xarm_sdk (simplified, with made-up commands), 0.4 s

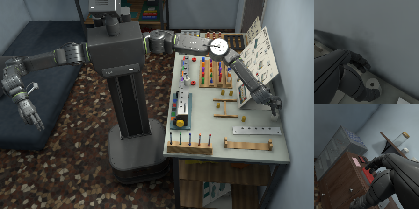R 442 -372 292, 31 14 -94, 85 40 34, 71, tips 13 -3 105, 20 81 105, 5 81 106, -8 34 56, -18 33 50. L 427 747 72, 27 26 -93, 69 -72 0, 45, tips 13 -11 104, 20 -68 106, 5 -68 105, -9 -34 55, -18 -33 50. Base. Camera 1298 59 1190, -69 6 -72, 17 98 -7
right.set_servo_cartesian([441.5, -371.7, 291.9, 160.1, 0.1, 115.0])
right.set_gripper_position(754)
right.move_thumb(12.7, -2.8, 104.7)
right.move_index(20.0, 81.2, 105.2)
right.move_middle(5.1, 81.4, 105.7)
right.move_ring(-8.4, 34.1, 55.7)
right.move_little(-17.6, 32.9, 49.9)
left.set_servo_cartesian([426.7, 746.6, 72.2, -179.9, -22.2, 43.5])
left.set_gripper_position(472)
left.move_thumb(12.9, -10.8, 104.4)
left.move_index(20.5, -68.4, 105.7)
left.move_middle(5.3, -68.0, 105.2)
left.move_ring(-8.5, -34.1, 55.4)
left.move_little(-18.3, -32.5, 50.3)
base.move(0.0, 0.0, 0.0)

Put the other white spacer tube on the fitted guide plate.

right.set_gripper_position(758)
right.move_thumb(12.6, -2.7, 104.7)
right.move_index(20.3, 82.0, 105.7)
right.move_middle(5.2, 81.6, 105.7)
right.move_little(-17.4, 32.9, 50.1)
left.set_servo_cartesian([425.4, 746.9, 48.3, -179.9, -22.1, 43.5])
left.set_gripper_position(478)
left.move_thumb(12.8, -10.3, 104.4)
left.move_index(20.5, -68.5, 105.7)
left.move_middle(5.2, -68.7, 105.2)
left.move_ring(-8.5, -34.0, 55.1)
left.move_little(-18.1, -32.5, 50.4)
